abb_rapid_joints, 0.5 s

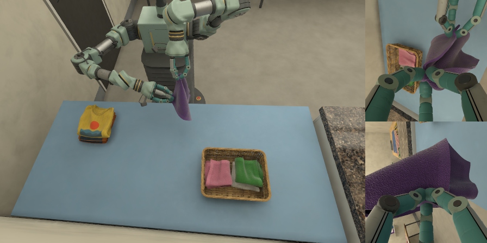R joints 97 31 -91 103 -67 32 -8, 510 87 1055, 10 91 -40, -51 -30 -80, 0, tips 0 -7 147, 5 1 148, -9 6 149. L joints 144 29 -109 99 -99 98 -109, 499 135 1200, 47 1 -88, -71 -60 -38, 4, tips 0 8 146, 6 -6 147, -11 -7 145. Torso joints 279. Base. Camera 1082 250 1835, -49 -10 -87, -9 99 -7
T_ROB_R: MoveAbsJ [97.0,31.4,-90.9,102.7,-66.9,32.4,-7.7], vmax, fine, tool0;
T_ROB_R: g_MoveTo 0.0;
T_ROB_R: Set_thumb [0.0,-6.9,147.0];
T_ROB_R: Set_index [4.7,1.4,147.5];
T_ROB_R: Set_middle [-9.3,6.0,148.6];
T_ROB_L: MoveAbsJ [144.3,29.4,-108.8,99.3,-98.5,98.5,-108.6], vmax, fine, tool0;
T_ROB_L: g_MoveTo 3.9;
T_ROB_L: Set_thumb [0.0,8.1,146.3];
T_ROB_L: Set_index [6.4,-6.4,146.5];
T_ROB_L: Set_middle [-10.7,-6.7,144.6];
Set_torso [279.4];
Set_base [0.0,0.0,0.0];

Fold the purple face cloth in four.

T_ROB_R: MoveAbsJ [101.7,33.3,-93.1,103.8,-68.5,36.7,-6.8], vmax, fine, tool0;
T_ROB_R: g_MoveTo 52.2;
T_ROB_R: Set_thumb [0.0,25.6,122.5];
T_ROB_R: Set_index [-34.4,-19.6,106.3];
T_ROB_R: Set_middle [33.1,-18.8,105.8];
T_ROB_L: MoveAbsJ [144.5,29.6,-109.0,100.3,-98.4,97.7,-118.0], vmax, fine, tool0;
T_ROB_L: g_MoveTo 38.6;
T_ROB_L: Set_thumb [0.0,-23.2,123.2];
T_ROB_L: Set_index [-28.1,16.5,110.3];
T_ROB_L: Set_middle [22.9,13.0,113.9];
